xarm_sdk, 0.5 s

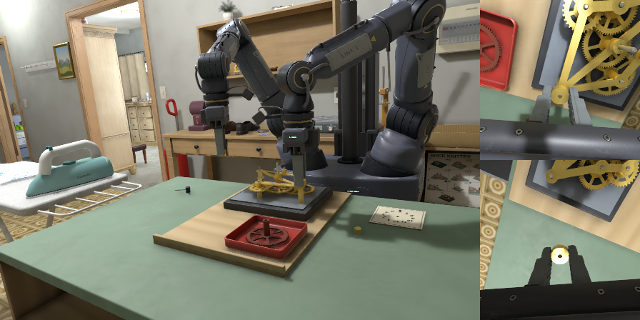R 433 -231 140, 0 0 -100, 89 46 1, 22. L 482 16 91, 0 -1 -100, -98 -20 0, 22. Base. Camera 1162 298 311, -82 -53 -22, -53 85 -8
right.set_servo_cartesian([433.2, -231.0, 139.6, 179.7, -0.1, 117.1])
right.set_gripper_position(171)
left.set_servo_cartesian([482.0, 15.7, 90.5, 179.9, -0.3, -78.6])
left.set_gripper_position(171)
base.move(0.0, 0.0, 0.0)

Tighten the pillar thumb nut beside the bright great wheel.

right.set_servo_cartesian([433.1, -230.9, 139.7, 179.7, -0.1, 117.1])
right.set_gripper_position(2)
left.set_servo_cartesian([482.1, 17.0, 90.2, 179.8, -0.3, -86.9])
left.set_gripper_position(294)
base.move(-0.1, 0.2, 0.0)
